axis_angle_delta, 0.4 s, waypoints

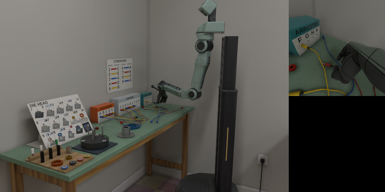R 483 -362 48, 32 -13 -94, -37 -93 0, 10, tips 22 36 128, 23 77 131, 8 53 90, -13 48 80. Base. Camera 202 2208 586, 16 -97 -18, -99 -16 0

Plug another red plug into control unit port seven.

position: 0.1 -0.7 0.1; rotation: 0.04 0.02 1.00 3.6; gripper: 1.0; thumb: 0.0 0.1 0.0; index: 0.0 0.0 0.0; middle: 0.0 0.0 -0.1; ring: 0.0 0.0 0.0
